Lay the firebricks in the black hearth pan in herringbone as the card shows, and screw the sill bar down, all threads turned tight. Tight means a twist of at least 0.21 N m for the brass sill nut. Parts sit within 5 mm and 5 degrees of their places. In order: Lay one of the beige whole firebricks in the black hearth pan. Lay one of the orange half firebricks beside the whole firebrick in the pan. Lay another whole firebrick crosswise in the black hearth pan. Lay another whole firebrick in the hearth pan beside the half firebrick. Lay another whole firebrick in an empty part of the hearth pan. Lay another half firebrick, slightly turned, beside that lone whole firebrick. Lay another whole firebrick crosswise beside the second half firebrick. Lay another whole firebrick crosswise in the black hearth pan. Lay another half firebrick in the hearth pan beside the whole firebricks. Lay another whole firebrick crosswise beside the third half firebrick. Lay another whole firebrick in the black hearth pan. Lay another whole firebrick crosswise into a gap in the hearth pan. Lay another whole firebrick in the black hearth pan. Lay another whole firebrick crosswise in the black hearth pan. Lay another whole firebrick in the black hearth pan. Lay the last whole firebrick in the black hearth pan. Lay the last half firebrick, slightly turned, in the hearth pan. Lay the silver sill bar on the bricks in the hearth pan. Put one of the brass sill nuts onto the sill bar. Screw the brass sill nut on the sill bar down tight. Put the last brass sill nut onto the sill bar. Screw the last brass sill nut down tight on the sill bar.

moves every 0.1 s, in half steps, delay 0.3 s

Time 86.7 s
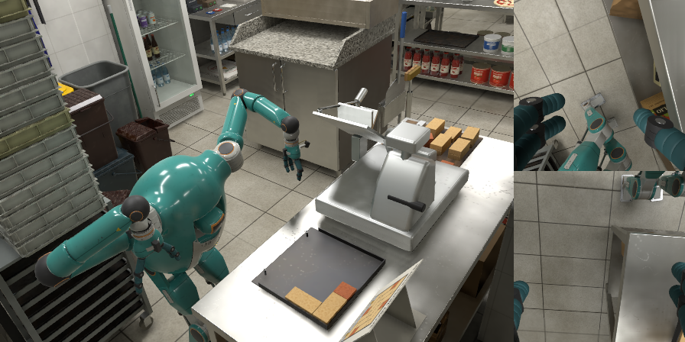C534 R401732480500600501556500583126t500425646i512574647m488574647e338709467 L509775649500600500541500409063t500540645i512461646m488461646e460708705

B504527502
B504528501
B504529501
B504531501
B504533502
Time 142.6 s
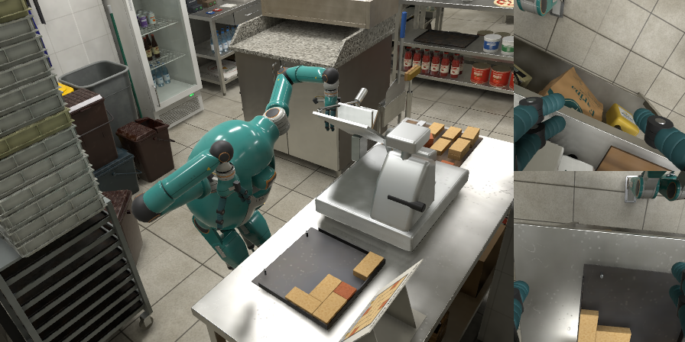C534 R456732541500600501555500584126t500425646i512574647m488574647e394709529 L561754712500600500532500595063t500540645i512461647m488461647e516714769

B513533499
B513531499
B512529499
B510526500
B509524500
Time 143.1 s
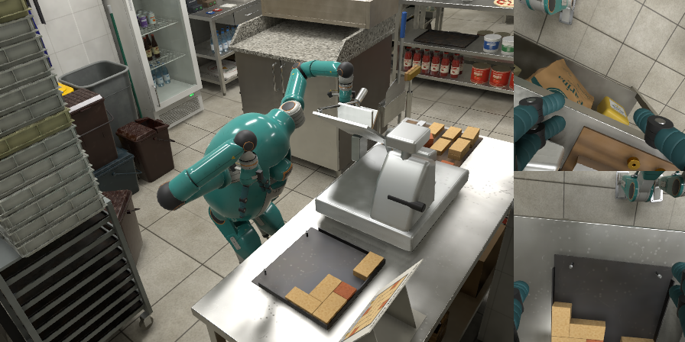C534 R473732553500600500555500584126t500425646i512574647m488574647e411709540 L578754724500600500532500595063t500540645i512461647m488461647e533714781

B508521500
B507518500
B506515500
B505512499
B504508499
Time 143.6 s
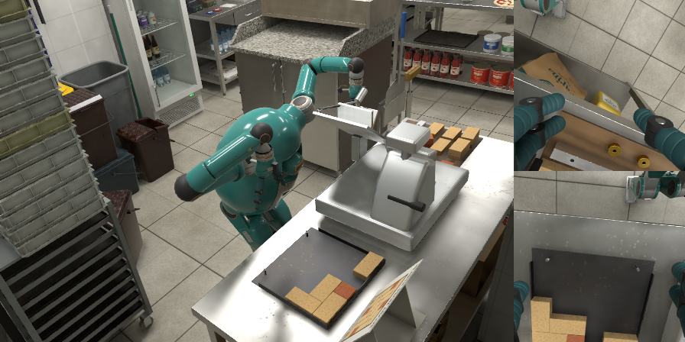C534 R485732561500600500555500584126t500425646i512574647m488574647e422709548 L590754732500600500532500595063t500540645i512461647m488461647e544714789

B502504500
hold
hold
hold
hold
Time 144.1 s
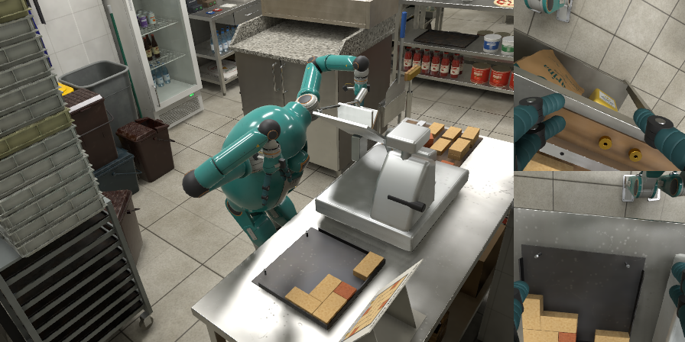C534 R489732564500600500555500583126t500425646i512574647m488574647e425709551 L594754735500600500532500595063t500540645i512461647m488461647e548714791

L522504497
L547510491500498500500
L575516482500496500500
L598518476500494500500
L612520469500494500500
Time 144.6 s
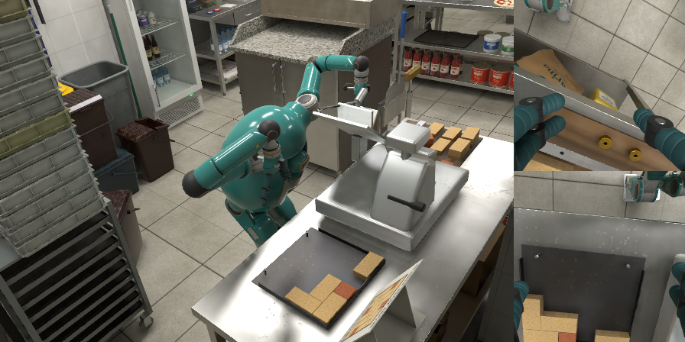C534 R489732564500600500555500583126t500425646i512574647m488574647e425709551 L597755734500600500532500595063t500540645i512461647m488461647e551712790

L616522465500492498500
L617524461500492498500
L617524459500492498500
L617524457500492498500
L615522455500492498500
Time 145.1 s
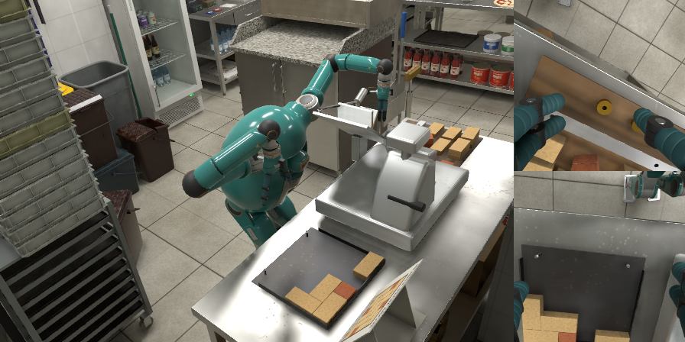C534 R489732564500600500555500583126t500425646i512574647m488574647e425709551 L625760727499600500526500597063t500540645i512461647m488461647e576709777

L609522454500492498500e575512416
L601522456500492498500e565510414
L578514465500494496500
L554512475500496496500
L527504488
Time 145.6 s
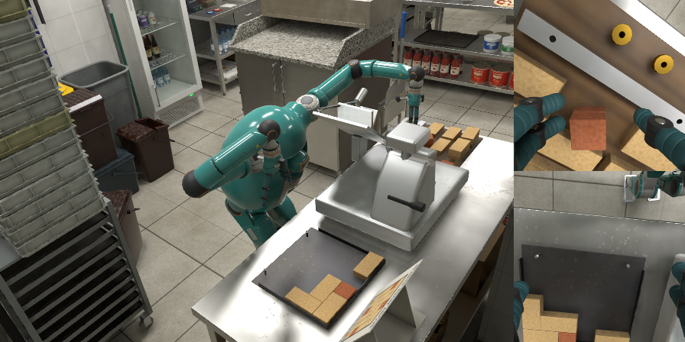C534 R489732564500600500555500583126t500425646i512574647m488574647e425709551 L656767715499600500519500598063t500540645i512461647m488461647e598713755

L508500496
hold
hold
L504516500500498500500
L506536500
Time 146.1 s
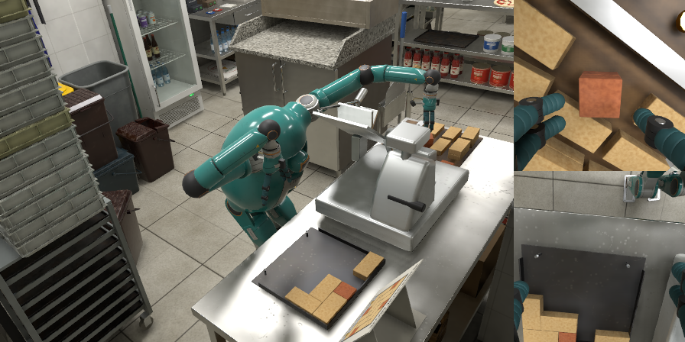C534 R489732564500600500555500583126t500425646i512574647m488574647e425709551 L666769710500600500516500599063t500540645i512461647m488461647e602715748

L506552500500498500500
L506556500500498500500
L504550500500498500500
L502540500
L500524500
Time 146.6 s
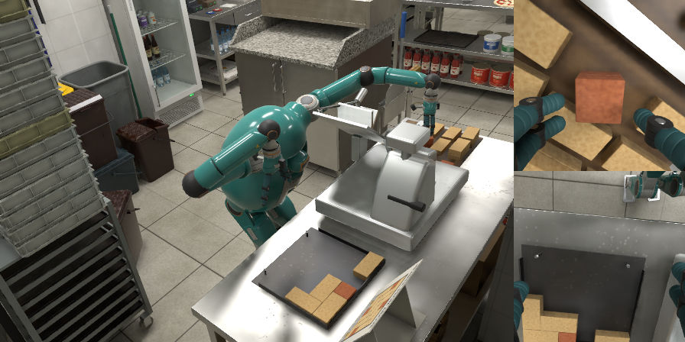C534 R489732564500600501555500583126t500425646i512574647m488574647e425709551 L667778710500600500515500599063t500540645i512461647m488461647e603718748

L500510500t500496500i500504500m500504500
L500504500t500495500i500505500m500505500
Lt500495500i500509500m500505500
Lt500495500i500505500m500505500
L500500500t500495500i500505500m500505500
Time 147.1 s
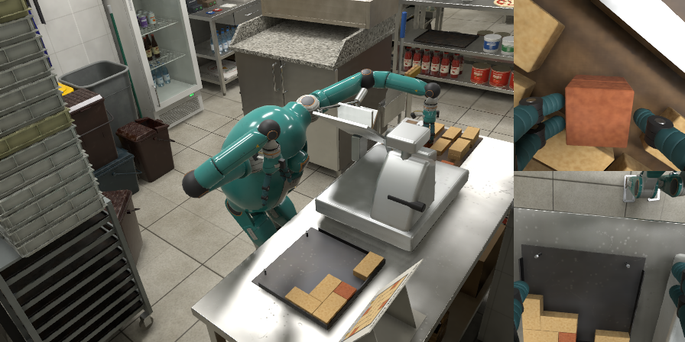C534 R489732564500600500555500583126t500425646i512574647m488574647e425709551 L668785710500600500514500599060t500539645i512462647m488462647e603720748

Lt500501500i500499500m500505500
Lt500495499i500505499m500504499
Lt500484496i500513497m500512497
Lt500473492i500520495m500519495
Lt500472491i500521495m500520495
L500496500t500472491i500522495m500521495
L498482500
L492464504500502500500
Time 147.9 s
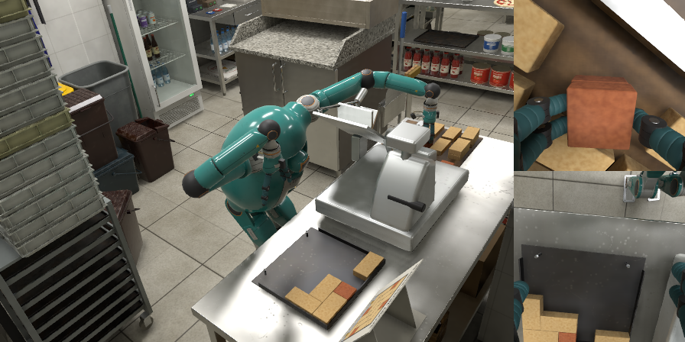C534 R489732564500600500555500583126t500425646i512574647m488574647e425709551 L668785710500600500514500599049t500534645i512468646m488468646e603720748

L463452512500508500500
L433448522500516500500
L410450533500522500500
L398456536500524500500
L392460538500524502500
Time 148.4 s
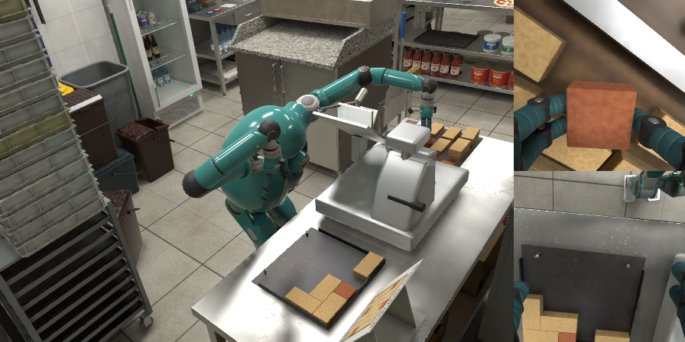C534 R489732564500600501555500583126t500425646i512574647m488574647e425709551 L660776713500600500520500598049t500534645i512468646m488468646e598715756

L392462538500524502500
L392464538500524502500
L391466540500524502500e418494559
L395468540500524502500e419504553
L404472536500522502500
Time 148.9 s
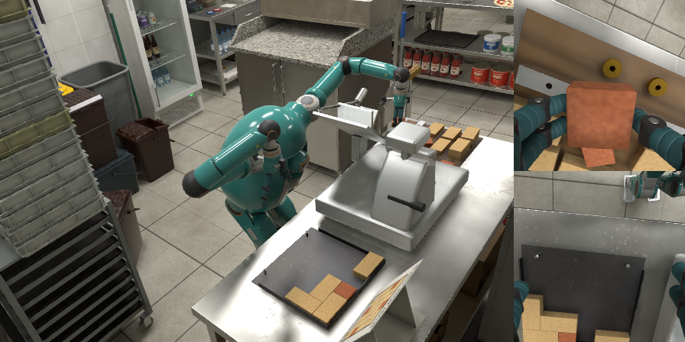C534 R489732564500600501555500583126t500425646i512574647m488574647e425709551 L631765723501600500542500591049t500534645i512468646m488468646e577709776

L426482530500516502500
L449486519500510502500
L473492508
L494498502500502502500
L500500500
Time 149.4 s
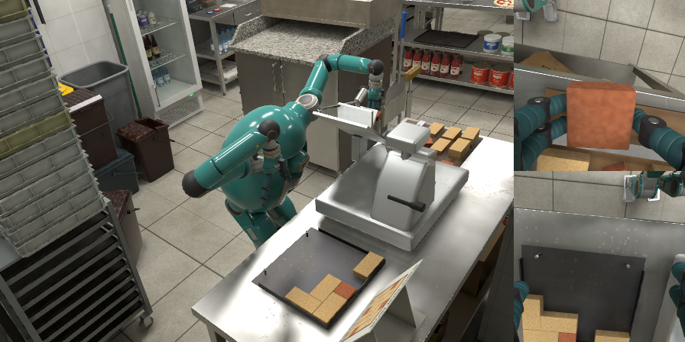C534 R489732564500600501555500583126t500425646i512574647m488574647e425709551 L608759732501600500557499582049t500534645i512468646m488468646e558710787

hold
hold
hold
B499497503
B496491513
B492483525
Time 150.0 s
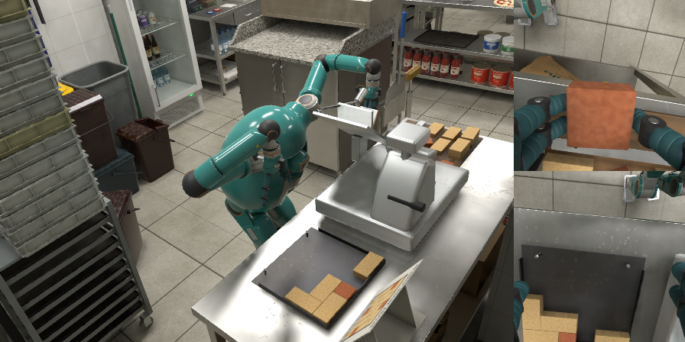C534 R489732564500600500555500583126t500425646i512574647m488574647e425709551 L607758732500600500557500582049t500534645i512468646m488468646e558710787

B489476534
B488472539
B488473538
B490478532
B494486520
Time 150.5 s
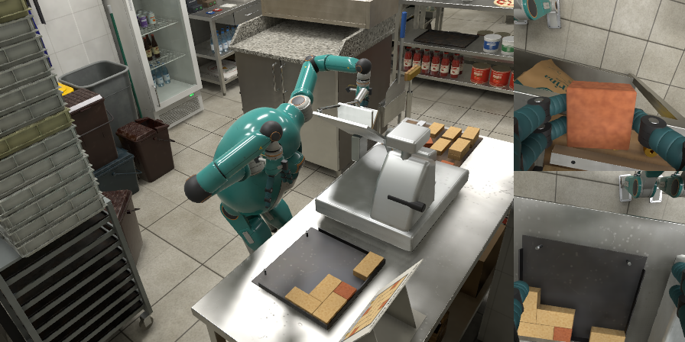C534 R491732559500600500547500588126t500425646i512574647m488574647e429709540 L592758738500600500549500587049t500534645i512468646m488468646e537710788

B498495508
B500499501
B500497499
B498493499
B497489500
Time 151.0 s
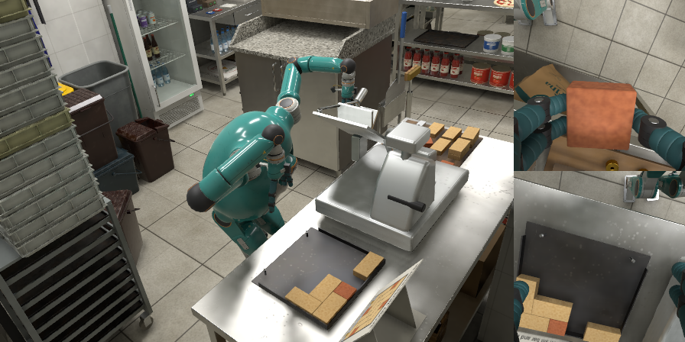C534 R493732556500600500541500591126t500425646i512574647m488574647e432709532 L582758741500600500543500590049t500534645i512468646m488468646e523710787

B496486500
B495484500
B495482500
B494479500
B493476499
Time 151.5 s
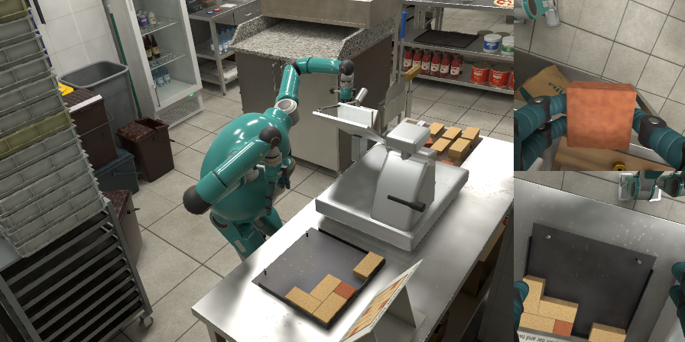C534 R488732551500600500541500591126t500425646i512574647m488574647e427709527 L578758736500600500543500590049t500534645i512468646m488468646e520710782

B493474499
B493472499
B492471500
B491469500
B491467499
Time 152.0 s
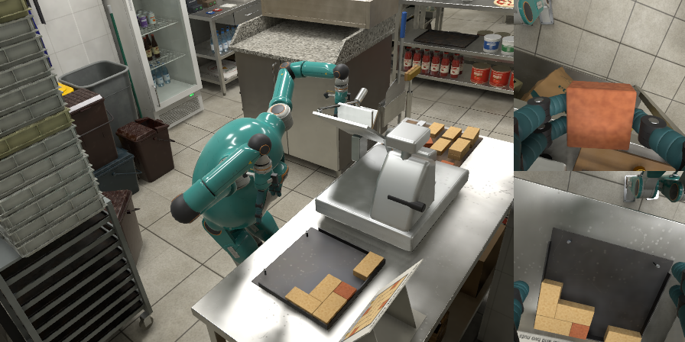C534 R479732540500600500541500591126t500425646i512574647m488574647e418709517 L569758725500600500543500590049t500534645i512468646m488468646e511710771

B490465499
B490464499
B490463500
B490462500
B489462499
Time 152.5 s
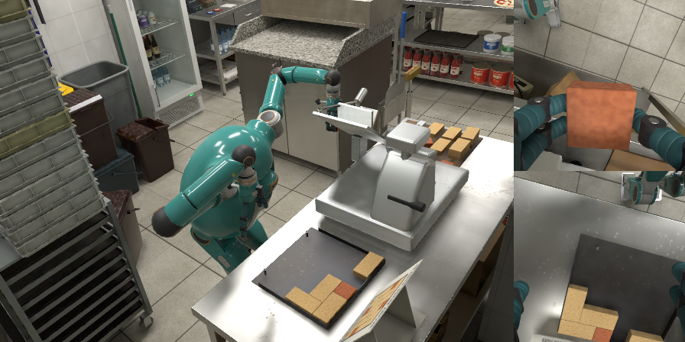C534 R467732525500600500541500591126t500425646i512574647m488574647e406709502 L557758710500600500544500590049t500534645i512468646m488468646e499710756

B489462499
B489461499
B490461499
B490461499
B489462500
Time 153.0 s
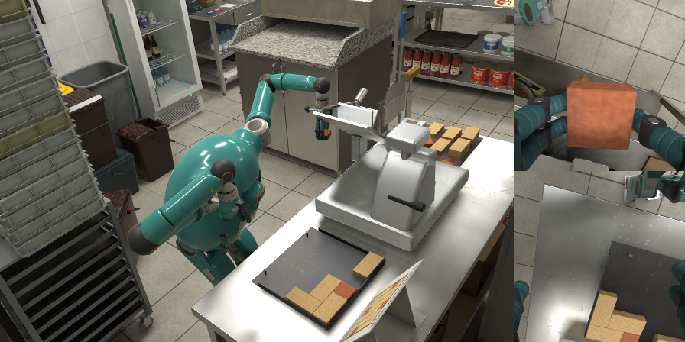C534 R452732508500600500541500591126t500425646i512574647m488574647e391709485 L543758693500600500544500590049t500534645i512468646m488468646e485710739

B489463500
B490463499
B491464499
B491466499
B491468499
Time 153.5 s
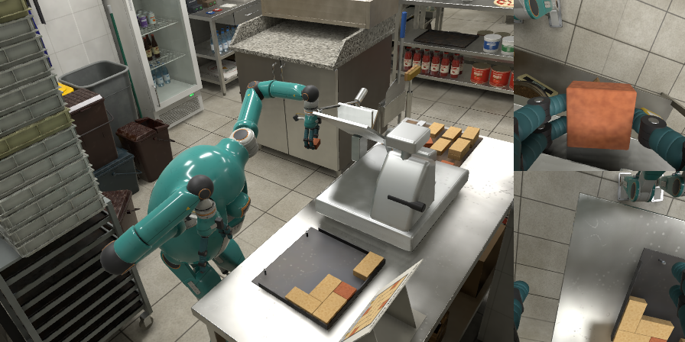C534 R438732491500600500542500591126t500425646i512574647m488574647e377709468 L529758676500600500544500590049t500534645i512468646m488468646e472710722

B491469500
B492471500
B492473500
B493475499
B494477499
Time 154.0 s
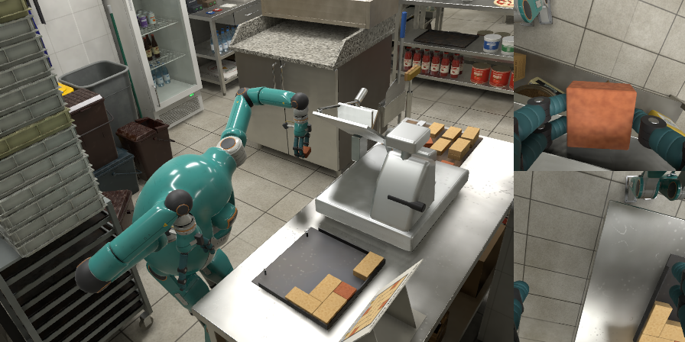C534 R426732477500600500542500591126t500425646i512574647m488574647e365709454 L518758661500600500544500590049t500534645i512468646m488468646e460710708

B495480500
B495483500
B496485500
B497488500
B497491500
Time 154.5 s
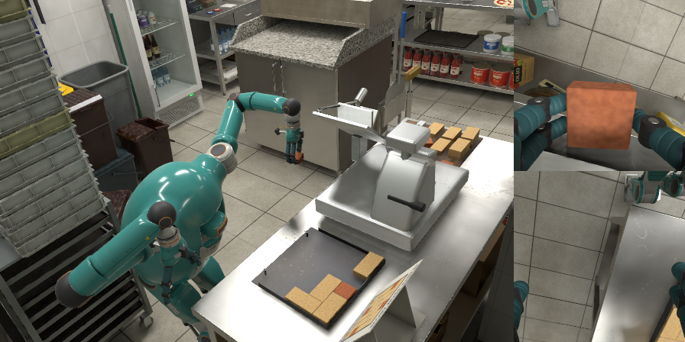C534 R418732467500600501542500591126t500425646i512574647m488574647e357709445 L510758651500600500544500590049t500534645i512468646m488468646e452710698

B498494499
B499496499
hold
Lt500474492i500522494
hold
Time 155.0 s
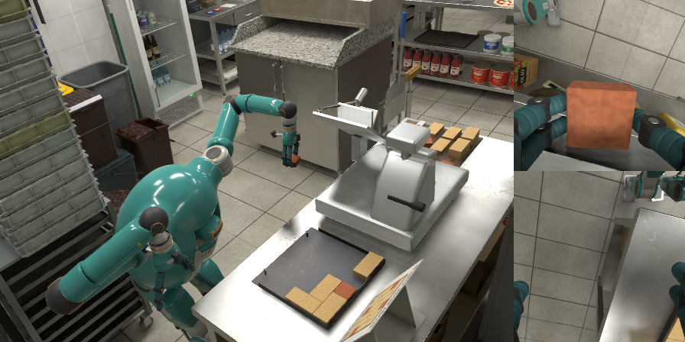C534 R415732463500600500542500591126t500425646i512574647m488574647e353709441 L507758647500600500545500590049t500534645i512468646m488468646e449710694

hold
hold
L495498478500502500500
L493498451
L491498421500506500500
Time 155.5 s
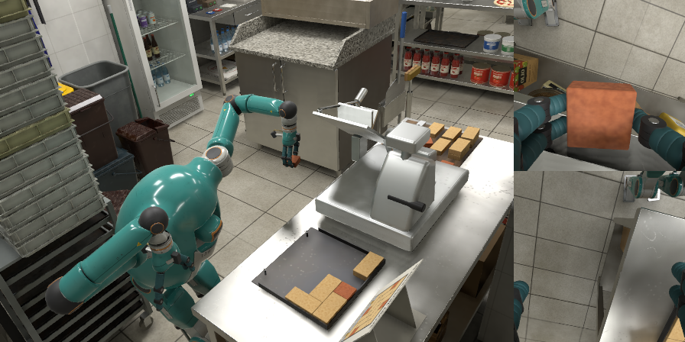C534 R415732463500600500542500591126t500425646i512574647m488574647e353709441 L507758647500600500545500590049t500534645i512468646m488468646e449710694

L488496395500508500500
L489498381500508500500
L493502375500508500500
L502506374500508500500
L510508374498508500500e613500413
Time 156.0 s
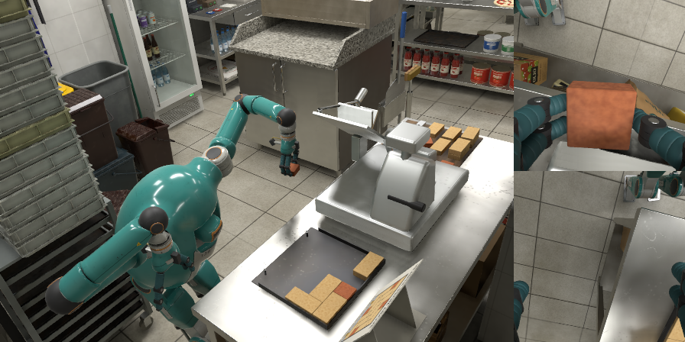C534 R415732463500600500542500591126t500425646i512574647m488574647e353709441 L504758624500600500549499587049t500534645i512468646m488468646e466708688

L519510377498508502500e602498404
L527514379500508500500
L535520382500508500500
L543524384498508500500
L553526391498508500500
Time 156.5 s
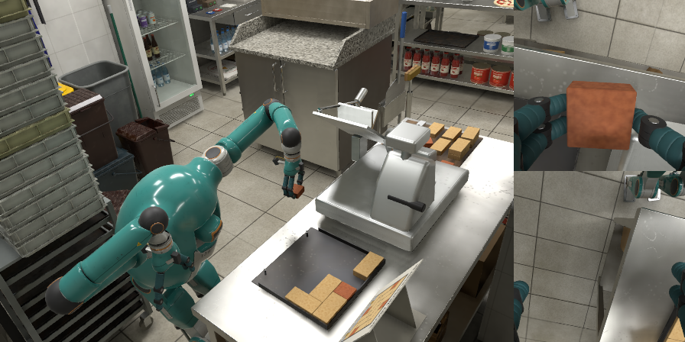C534 R415732463500600500542500591126t500425646i512574647m488574647e353709441 L508761590500600501556499583049t500534645i512468646m488468646e497709663

L558528395498508498500
L564530398498508498500e532518398
L572532402498508500500e524520395
L578534409498508498500e516522399
L581538413500508498500
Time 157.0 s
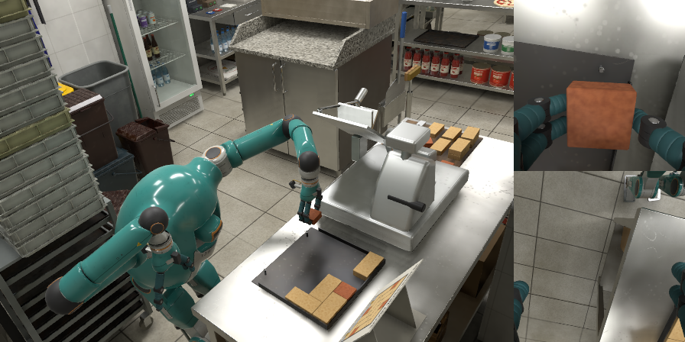C534 R415732463500600500542500591126t500425646i512574647m488574647e353709441 L522769560499600500562500578049t500534645i512468646m488468646e511714633

L583536419500506498500
L580536429498506498500
L565528448498506498500
L544518467
L525508485
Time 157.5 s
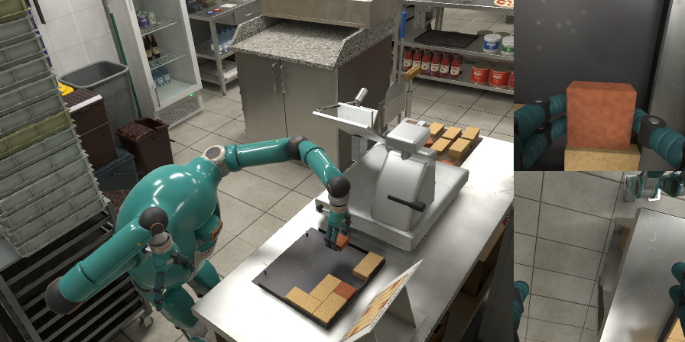C534 R415732463500600500542500591126t500425646i512574647m488574647e353709441 L543778535499600501567500574049t500534645i512468646m488468646e512721603

hold
L504500502
hold
L502500502
L507510510
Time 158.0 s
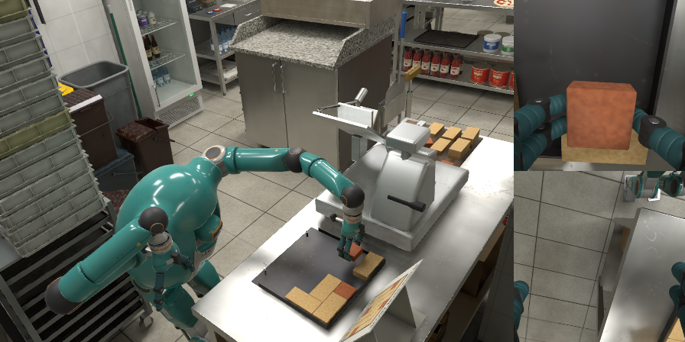C534 R415732463500600500542500591126t500425646i512574647m488574647e353709441 L549781531500600500568500573049t500534645i512468646m488468646e511724595

L513522517
L511536513
L506540504
L502536498
L504526496t500480495i500517496m500516497
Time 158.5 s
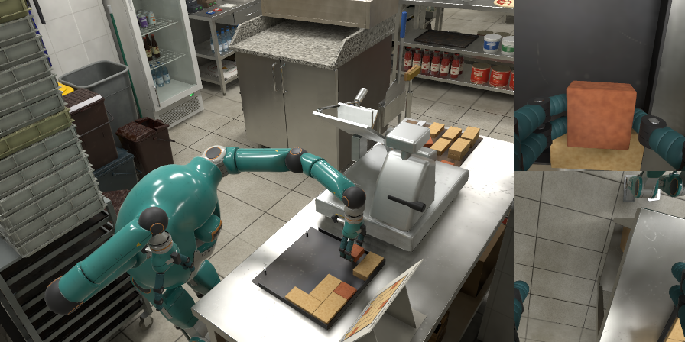C534 R415732463500600500542500591126t500425646i512574647m488574647e353709441 L551786533500600500568500573049t500534645i512468646m488468646e511726596

L504512496t500493499i500506499m500505499
Lt500501500i500499500m500499500
Lt500502500i500498500m500498500
Lt500503500i500497500m500497500
hold
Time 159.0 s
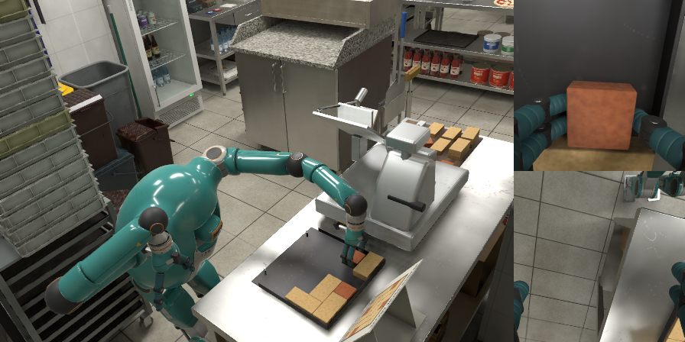C534 R415732463500600500542500591126t500425646i512574647m488574647e353709441 L552792533500600500568500573052t500536645i512467646m488466647e511729595

L500500500500500498500
L498494498506500492500i500498500m500498500
L498488496515500485500
L496486496521500481500m500499500
L496486498523500479500
L502490502519500483500
